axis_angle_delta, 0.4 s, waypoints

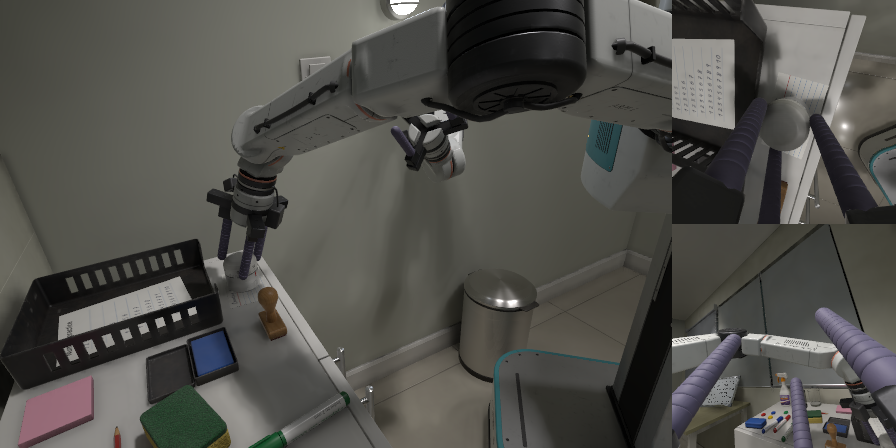R 478 156 308, 21 73 64, 67 -59 45, 100. L 763 336 53, 34 4 -94, -35 -92 -17, 60. Camera 368 868 407, 32 -85 -42, -95 -32 -7

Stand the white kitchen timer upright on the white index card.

right position: 0.0 0.0 0.0
left position: -0.1 0.0 0.0; rotation: -0.70 0.71 -0.04 0.1; gripper: 8.4
